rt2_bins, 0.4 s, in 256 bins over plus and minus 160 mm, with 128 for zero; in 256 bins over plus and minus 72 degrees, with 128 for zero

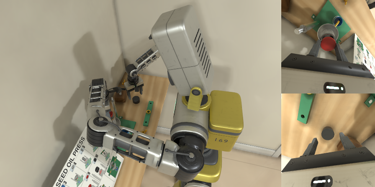R 395 -328 67, 0 0 -100, 74 68 0, 72. L 463 -67 198, 0 0 -100, -46 89 0, 48. Base. Camera 79 511 1049, 21 -64 -74, -97 -24 -7

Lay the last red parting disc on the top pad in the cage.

0 128 127 115 128 128 128 88 129 127 123 128 128 128 164 128 128 128
